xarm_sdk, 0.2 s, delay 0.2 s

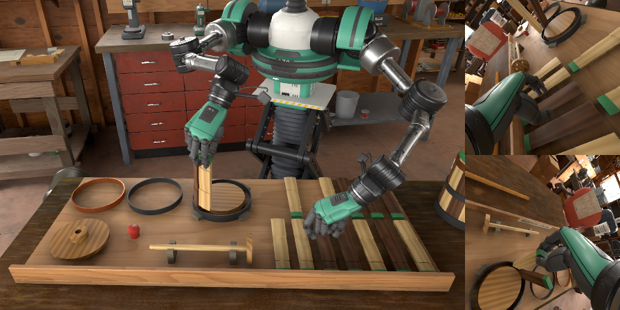R 624 -17 985, -8 -15 -99, 99 -12 -6, 9, tips 14 36 125, 22 60 127, 3 60 128, -10 40 66, -21 39 60. L 565 280 815, 0 -1 -100, -41 91 -1, 40, tips 15 -19 124, 24 -74 125, 6 -74 125, -10 -40 66, -22 -39 59. Base. Camera 1251 368 1440, -76 -39 -52, -45 90 -1
right.set_servo_cartesian([624.2, -17.1, 984.9, -176.4, 8.9, 83.7])
right.set_gripper_position(80)
right.move_thumb(13.6, 36.2, 125.0)
right.move_index(21.5, 60.1, 127.2)
right.move_middle(3.2, 60.3, 127.7)
right.move_ring(-9.7, 40.0, 66.2)
right.move_little(-21.4, 39.2, 59.6)
left.set_servo_cartesian([565.4, 280.0, 815.0, -179.3, 0.0, -155.5])
left.set_gripper_position(351)
left.move_thumb(14.8, -19.5, 124.1)
left.move_index(24.0, -73.9, 125.1)
left.move_middle(6.5, -74.4, 125.2)
left.move_ring(-9.9, -40.3, 65.9)
left.move_little(-21.6, -38.7, 59.2)
base.move(0.0, 0.0, 0.0)

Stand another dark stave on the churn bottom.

right.set_servo_cartesian([619.2, -19.1, 978.7, -177.8, 9.4, 81.2])
right.set_gripper_position(0)
right.move_thumb(12.9, 49.8, 120.7)
right.move_index(20.8, 54.8, 125.5)
right.move_middle(3.8, 53.0, 124.8)
right.move_ring(-10.2, 40.0, 66.1)
right.move_little(-20.8, 39.2, 59.8)
left.set_servo_cartesian([565.6, 282.5, 790.8, -180.0, 0.1, -155.0])
left.set_gripper_position(352)
left.move_thumb(14.6, -19.3, 124.1)
left.move_index(24.0, -74.5, 125.1)
left.move_middle(6.4, -73.9, 125.1)
left.move_ring(-9.9, -40.4, 66.1)
left.move_little(-21.5, -38.7, 59.5)
base.move(0.0, -0.1, 0.0)
